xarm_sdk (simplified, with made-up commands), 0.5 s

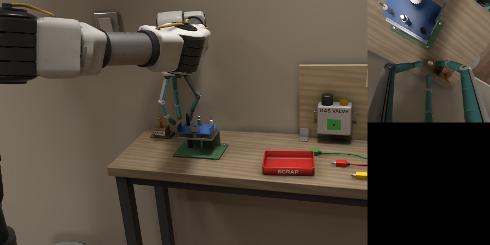R 677 -54 64, 1 0 -100, -22 98 0, 40, tips 0 -26 199, 22 13 199, -23 13 200. Base. Camera -429 -867 597, 75 55 -37, 55 -83 -10
arm.set_servo_cartesian([677.2, -53.6, 64.1, 180.0, 0.3, -167.3])
arm.set_gripper_position(192)
arm.move_thumb(0.0, -25.8, 198.9)
arm.move_index(22.5, 13.2, 199.4)
arm.move_middle(-23.1, 13.2, 199.7)
base.move(0.0, 0.0, 0.0)

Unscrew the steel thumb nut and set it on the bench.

arm.set_servo_cartesian([638.3, -100.7, 145.8, 180.0, 0.0, -186.9])
arm.set_gripper_position(195)
arm.move_thumb(0.0, -26.8, 199.9)
arm.move_index(22.6, 13.1, 199.3)
arm.move_middle(-23.8, 13.8, 199.6)
base.move(0.1, 0.0, 0.0)
